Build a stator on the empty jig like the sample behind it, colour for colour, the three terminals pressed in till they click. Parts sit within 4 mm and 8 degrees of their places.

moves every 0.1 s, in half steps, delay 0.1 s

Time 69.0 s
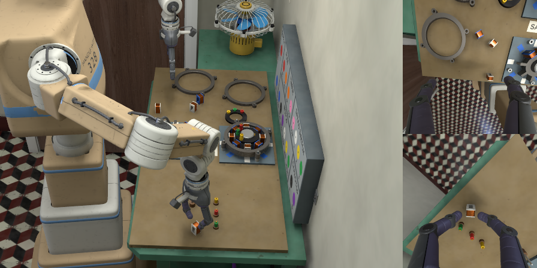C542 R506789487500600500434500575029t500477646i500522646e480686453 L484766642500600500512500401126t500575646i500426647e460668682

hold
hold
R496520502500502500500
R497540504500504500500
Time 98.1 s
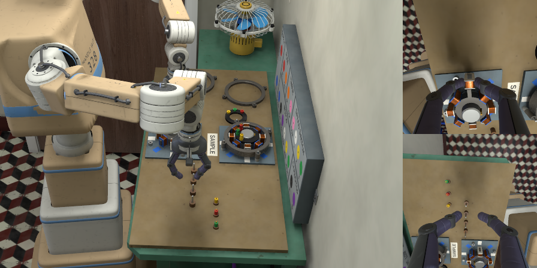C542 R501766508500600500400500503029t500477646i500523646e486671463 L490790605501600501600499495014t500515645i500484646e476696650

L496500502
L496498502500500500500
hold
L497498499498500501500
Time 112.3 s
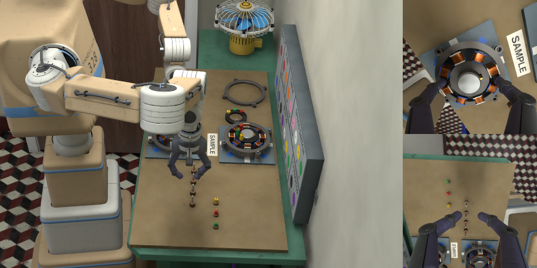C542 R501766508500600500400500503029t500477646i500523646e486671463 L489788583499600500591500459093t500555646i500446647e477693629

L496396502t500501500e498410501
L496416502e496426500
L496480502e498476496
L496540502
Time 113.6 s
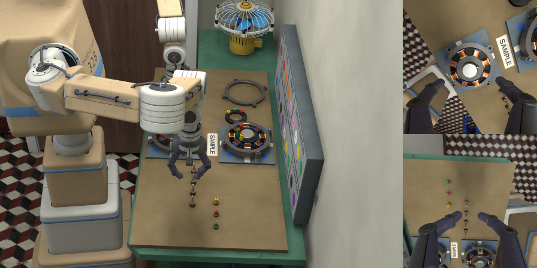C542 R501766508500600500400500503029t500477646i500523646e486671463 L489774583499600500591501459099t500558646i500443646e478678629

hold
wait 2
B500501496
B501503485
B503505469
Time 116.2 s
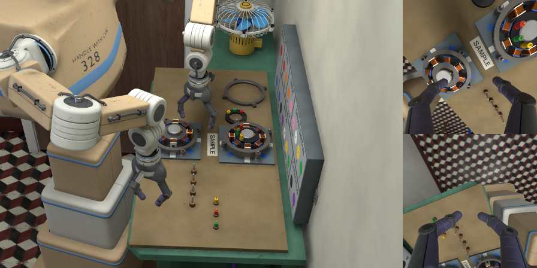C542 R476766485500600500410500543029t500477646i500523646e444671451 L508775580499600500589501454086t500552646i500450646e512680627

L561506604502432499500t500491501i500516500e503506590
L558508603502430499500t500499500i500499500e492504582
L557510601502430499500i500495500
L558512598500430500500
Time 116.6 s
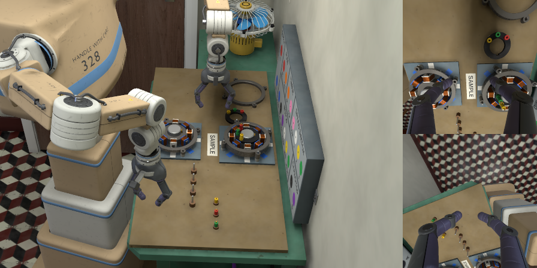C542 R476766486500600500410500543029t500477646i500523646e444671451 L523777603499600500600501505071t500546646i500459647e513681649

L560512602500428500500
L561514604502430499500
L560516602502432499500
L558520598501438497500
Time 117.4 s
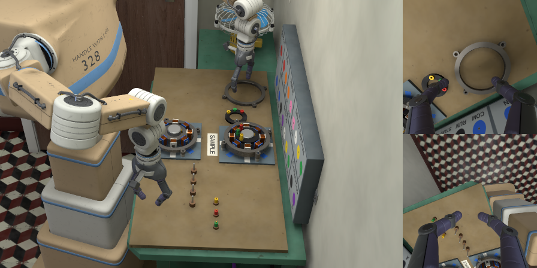C542 R476766486500600500410500543029t500477646i500523646e444671451 L549787646499600499551501586082t500550646i500451646e508689669

L512530519501486497500
L501518506
L498504501
hold
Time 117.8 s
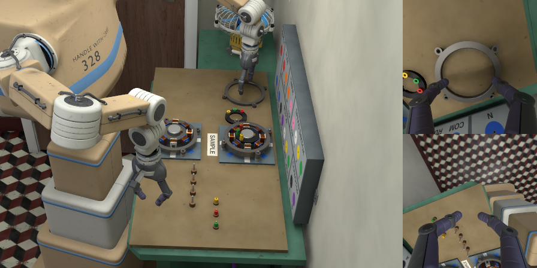C542 R476766486500600500410500543029t500477646i500523646e444671451 L553794652500600500540500591082t500550646i500451646e508694666

hold
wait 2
L495496498
L496494496
L496494496
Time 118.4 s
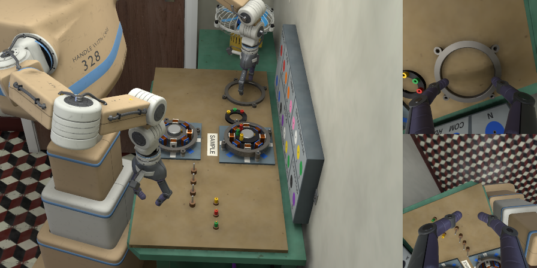C542 R476766486500600500410500543029t500477646i500523646e444671451 L553794652500600500541500591082t500550646i500451646e508694666

hold
hold
L495518498
L494536496
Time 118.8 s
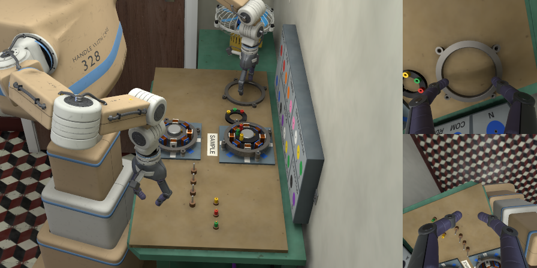C542 R476766486500600500410500543029t500477646i500523646e444671451 L553793651500600500541500591082t500550646i500451646e508694666

L495530498
L496518500
hold
hold
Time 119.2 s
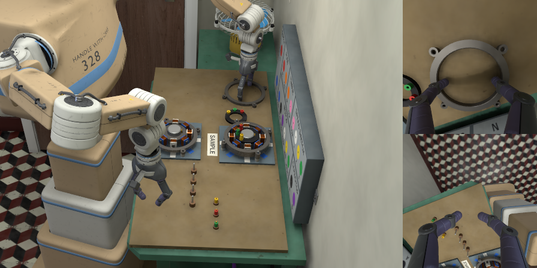C542 R476766486500600500410500543029t500477646i500523646e444671451 L552800651500600500541500591082t500550646i500451646e508699663

hold
L497500499t500505500i500494500
L497502499t500517500i500480500
Lt500516501i500472499
Lt500515500i500470497
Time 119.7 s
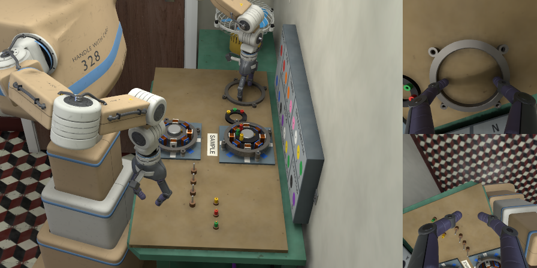C542 R476766486500600500410500543029t500477646i500523646e444671451 L552800651500600499541501591090t500555646i500449647e508699663

Lt500519497i500469494
L494504496t500522494i500466490
L488486490504506498500t500523492i500463487
L479464481504514498500t500524492i500460485e504464516
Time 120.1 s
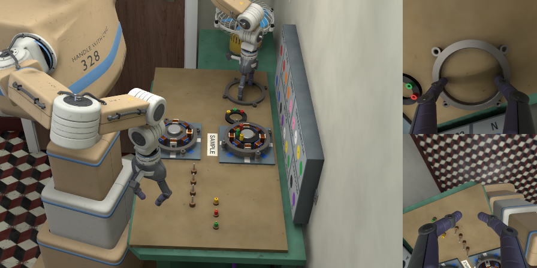C542 R476766486500600500410500543029t500477646i500523646e444671451 L552799651500600498541502591093t500557650i500448652e508698663

L462442461504524498500t500526491i500458482e502448521
L438438439502536499500t500528491i500456480e498456523
L422444420502550499500t500529490i500454478
L416454412500558500500t500530490i500452476
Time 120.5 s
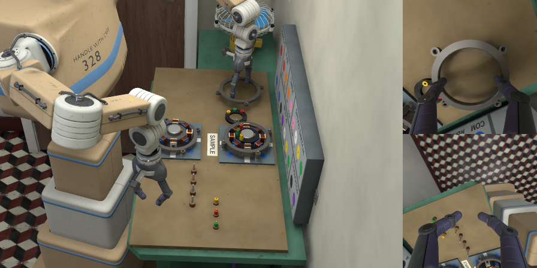C542 R476766486500600500410500543029t500477646i500523646e444671451 L545791643500600500557500582093t500555649i500445652e507690670

L417464410499562503500t500532489i500450473
L414470409501564502500i500448471
L412474405500568500500t500534488
L414480409498568501500t500535487i500448472e521488431
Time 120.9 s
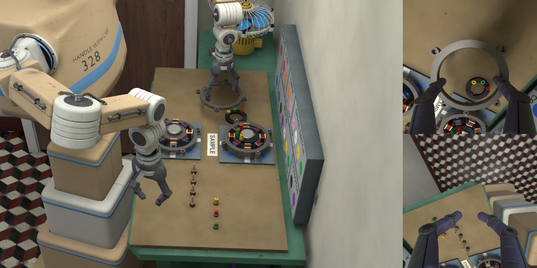C542 R476766486500600500410500543029t500477646i500523646e444671451 L526783623501600500588499548093t500554649i500444650e509685666

L411482408499566503500t500537487i500448472
L412486410501562502500t500538486i500447471
L412492410501560502500t500539486
L417498414499554503500
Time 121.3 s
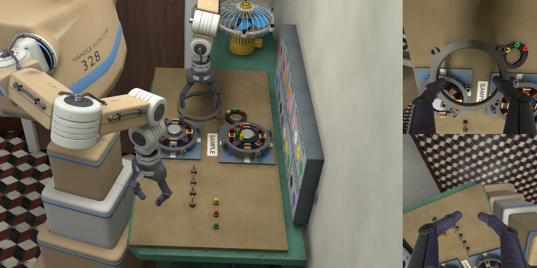C542 R476766486500600500410500543029t500477646i500523646e444671451 L507780603501600500600499498093t500553648i500443650e513684648

L427506425498544501500t500540485
L438512439498532501500
L460520460498520501500t500541485i500447471
L479526479498512501500t500541485
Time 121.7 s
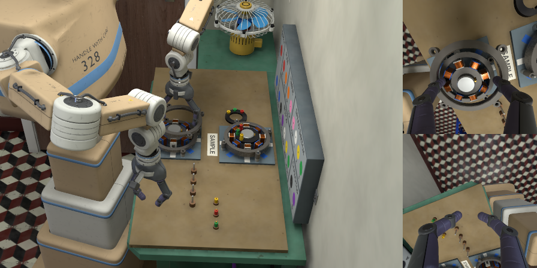C542 R476766485500600500410500543029t500477646i500523646e444671451 L491783586500600500594500465093t500553648i500443650e512688628

L493514495
L496502502500500500500t500542484
hold
hold
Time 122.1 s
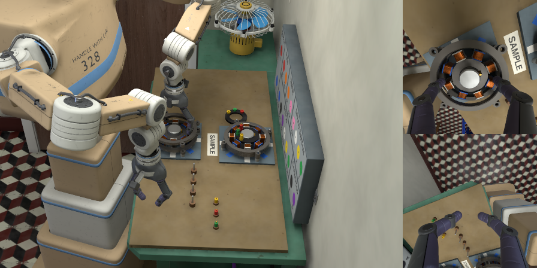C542 R476766485500600500410500543029t500477646i500523646e444671451 L489787583500600500591500459093t500553648i500443650e511691624

hold
Lt500543483
L499494503
hold
hold
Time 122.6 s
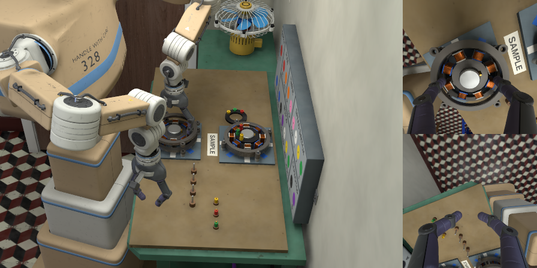C542 R476766485500600500410500543029t500477646i500523646e444671451 L489787583500600500592500460093t500554647i500444650e511691624

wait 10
L500496500499500503500
L500498500
L500504500499502503500
L498508501
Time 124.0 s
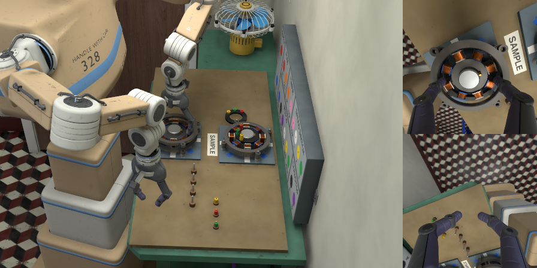C542 R476766485500600500410500543029t500477646i500523646e444671451 L489787583499600500592501460093t500554647i500445650e511692624

L497510504
L497512504
L499510503
L498508501
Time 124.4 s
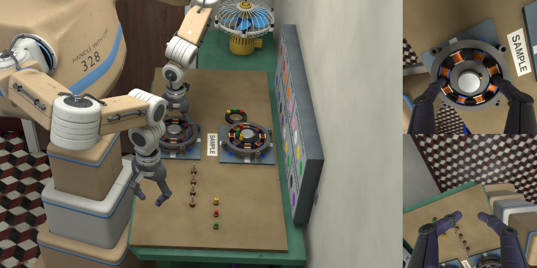C542 R476766485500600500410500543029t500477646i500523646e444671451 L489791583498600500591502459093t500554647i500445650e511694624

hold
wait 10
Lt500531491i500463484
Lt500509497i500485494
Lt500505498i500492496
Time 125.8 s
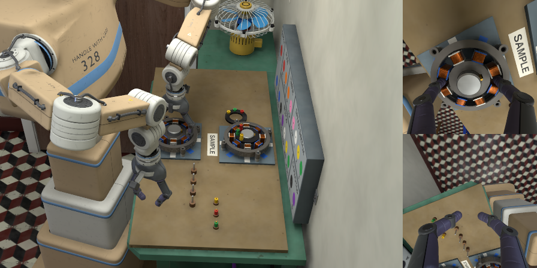C542 R476766485500600500410500543029t500477646i500523646e444671451 L489792583498600500591502459093t500555647i500445650e510695624

Lt500504499i500496497
Lt500501500i500500499
Li500501500
L499496503
L499476503t500501500e504476498
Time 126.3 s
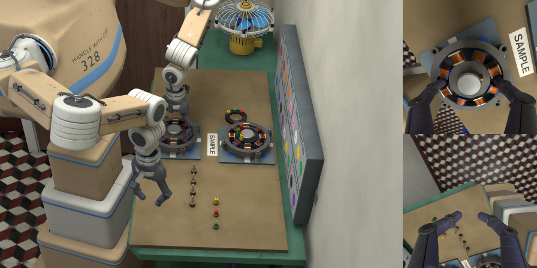C542 R476766485500600500410500543029t500477646i500523646e444671451 L489792583498600500591502459093t500554646i500445647e510695624

L499450503t500504500i500497500e506462504
L496456502i500497499e504472504
L498476501e502480499
L499490503e501494502
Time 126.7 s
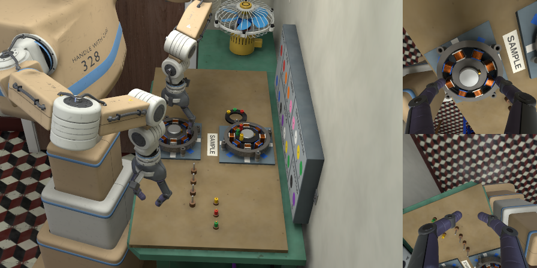C542 R476766485500600500410500543029t500477646i500523646e444671451 L489785583498600499591501459097t500557646i500444647e511689625

Le500498500
hold
hold
hold
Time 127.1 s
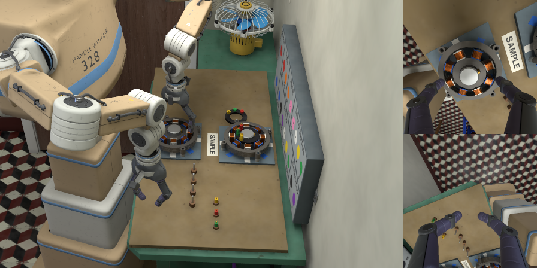C542 R476766485500600500410500543029t500477646i500523646e444671451 L489784583498600500591502459099t500558646i500443646e511688624

hold
L497500504
L498500505
hold
hold
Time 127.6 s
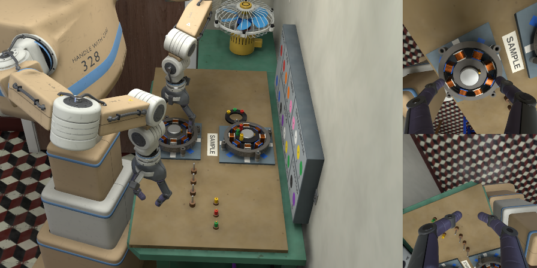C542 R476766485500600500410500543029t500477646i500523646e444671451 L489784583498600500591502459099t500558646i500443646e511688625

L515486513500498500500t500496500i500503500
L535474525t500493500i500507501
L558478540500496500500t500481500i500526500
L580488552499494498500t500495500i500510500
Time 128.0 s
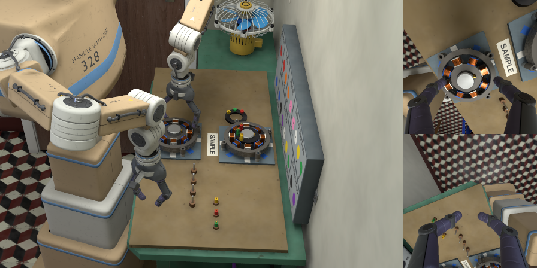C542 R476766485500600500410500543029t500477646i500523646e444671451 L494781587498600500592502460088t500552646i500448647e512686629

L592496559499494498500t500483499i500526497
L596502562501494497500t500509500i500488500
L596508562502494499500i500485500
L596514562501494497500
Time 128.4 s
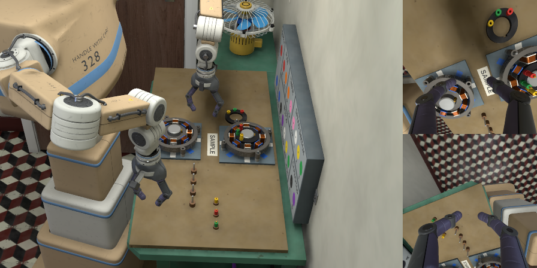C542 R476766486500600500410500543029t500477646i500523646e444671451 L515781599499600500593501464069t500546647i500460647e513683644

L595520560499494498500t500504499
L589524556499494498500
L573530546501494497500
L555534535
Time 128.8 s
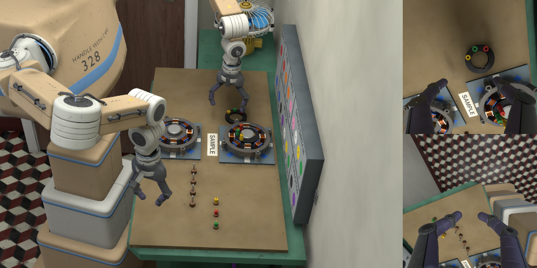C542 R476766486500600500410500543029t500477646i500523646e444671451 L536786612498600499595501469088t500553646i500448647e513685651

L533534521500498496500
L513530509
L503518505
L498504501
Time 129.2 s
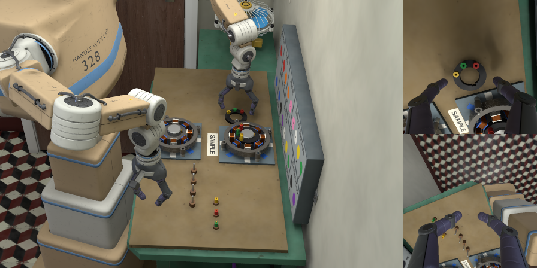C542 R476766486500600500410500543029t500477646i500523646e444671451 L542794616500600500595500470089t500553646i500448647e513691649

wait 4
L497496499
hold
hold
hold
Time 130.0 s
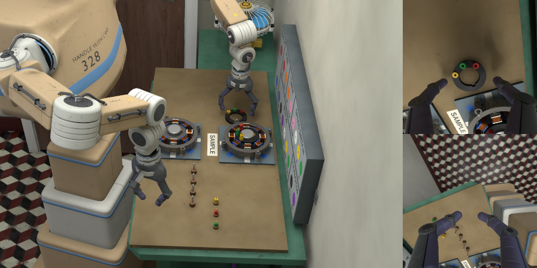C542 R476766486500600500410500543029t500477646i500523646e444671451 L542794616500600500595500470089t500553646i500448647e513691649

L496520500
L496540500
L496530500
hold
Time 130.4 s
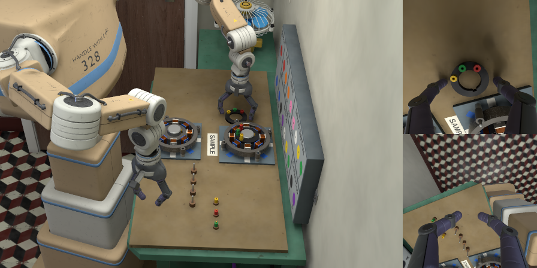C542 R476766486500600500410500543029t500477646i500523646e444671451 L542800615500600500595500470089t500553646i500448647e512695647

hold
Lt500491500i500505500
hold
Lt500494500i500506500
Lt500499500
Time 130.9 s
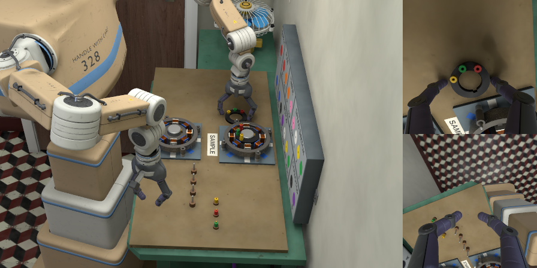C542 R476766486500600500410500543029t500477646i500523646e444671451 L542800616500600500595500470081t500546646i500449646e512695646

Lt500501500i500506500
Lt500499500
Li500501501
Lt500498500
Lt500497500
hold
Lt500496500
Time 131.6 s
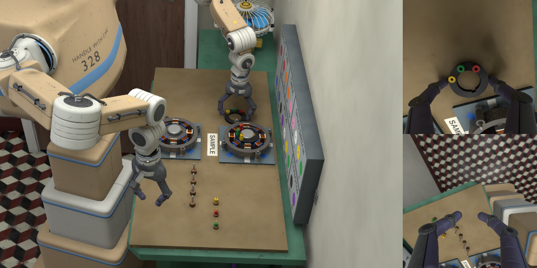C542 R476766486500600500410500543029t500477646i500523646e444671451 L542800615500600500595500470077t500543646i500450646e512695646

Lt500496500
Lt500496500
Lt500499500i500505500
Lt500496499i500510500
Lt500493499i500514500
L498496501500498500500
L498478501500494500500t500492500i500515500
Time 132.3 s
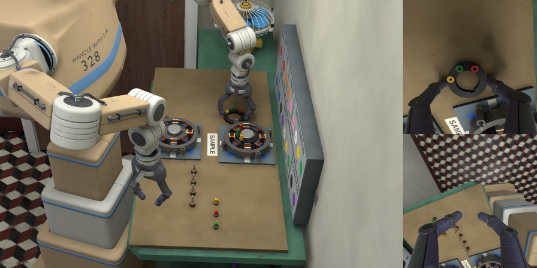C542 R476766486500600500410500543029t500477646i500523646e444671451 L542800615500600500595500470072t500540646i500451646e512695646

L492454497499486498500
L476432488499470498500t500491499e504456518
L454422476500456500500
L432428463501444502500
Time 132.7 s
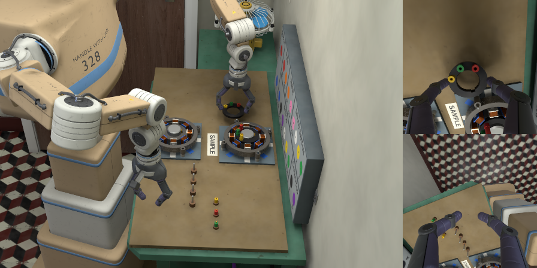C542 R476766486500600500410500543029t500477646i500523646e444671451 L539790613501600500599499486071t500540646i500453647e513690650

L419442454501434502500
L412458450501430502500
L409470447501430502500e505496466
L408482446499430503500e505488453
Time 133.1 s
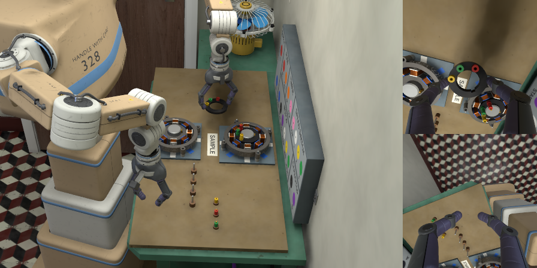C542 R476766486500600500410500543029t500477646i500523646e444671451 L522779603501600500594499535071t500540646i500452647e513685651

L406490446499430503500e505490439
L406498446501434502500e501500430
L407506448501438502500e497504423
L417512450498446501500e493506423
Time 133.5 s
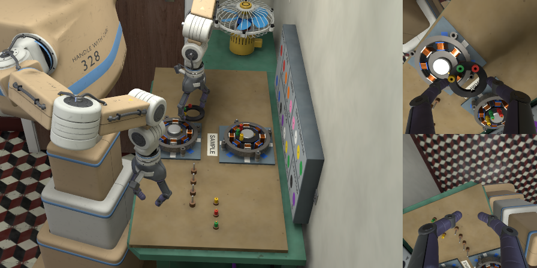C542 R476766486500600500410500543029t500477646i500523646e444671451 L502777591501600500565499576071t500540646i500452647e513684639

L433520464499460503500e491520442
L454526476499474503500e491528460
L477530489500484500500e494530479
L490518498e497518495
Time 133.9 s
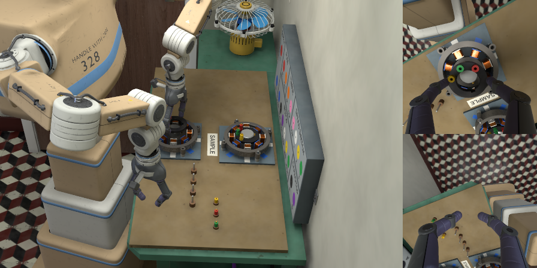C542 R476766485500600500410500543029t500477646i500523646e444671451 L489783584500600500542500591071t500540646i500452647e512687625

Le500504500
L499498503498500501500
hold
hold
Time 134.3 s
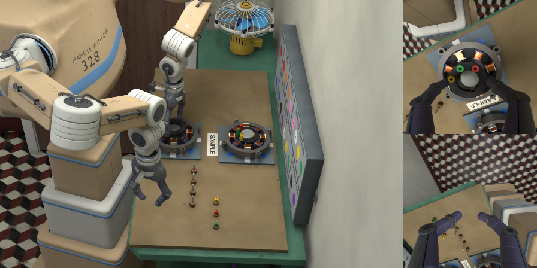C542 R476766485500600500410500543029t500477646i500523646e444671451 L489785583500600500541500591071t500540646i500452647e511690624

hold
hold
hold
L500498504
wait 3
L498500505
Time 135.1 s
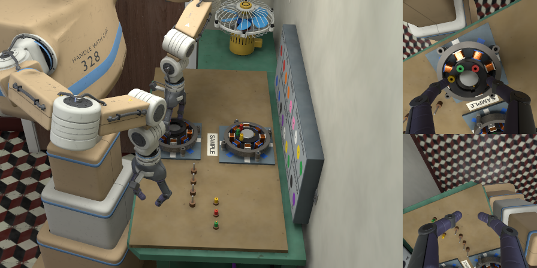C542 R476766485500600500410500543029t500477646i500523646e444671451 L489785584500600500541500591071t500540646i500452647e511689624

L499504507502500499500
L499508507
L498510505
L497512504
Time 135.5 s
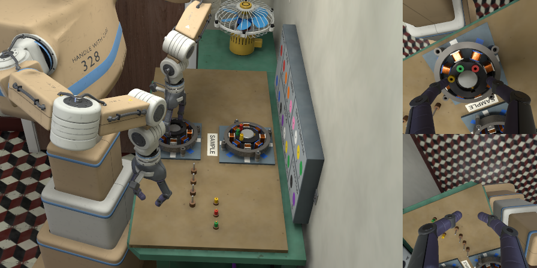C542 R476766485500600500410500543029t500477646i500523646e444671451 L489786585500600501541499591071t500540646i500452647e511690624

L498512501
L498510501
L499508503
L499504503
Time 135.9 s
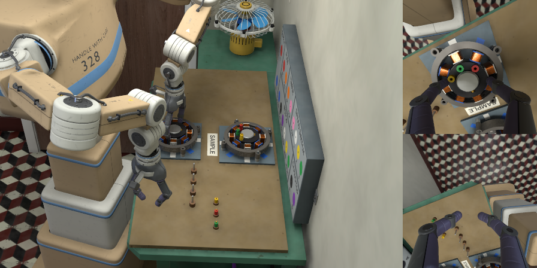C542 R476766485500600500410500543029t500477646i500523646e444671451 L489789584500600501541499591071t500540646i500452647e511693624

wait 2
Lt500496500i500507500
Lt500499500i500500501
Lt500502500i500498500
Lt500504500i500496500
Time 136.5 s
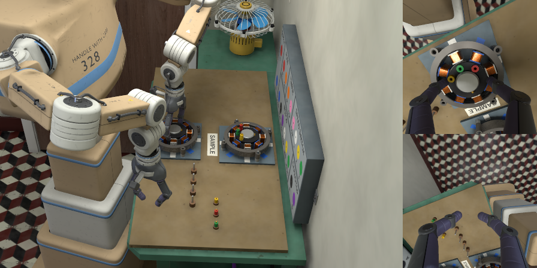C542 R476766485500600500410500543029t500477646i500523646e444671451 L489790584500600501541499591074t500541646i500451647e511693624

L496498502t500513500i500492500
Li500492500
Lt500507500i500496500
Li500502500
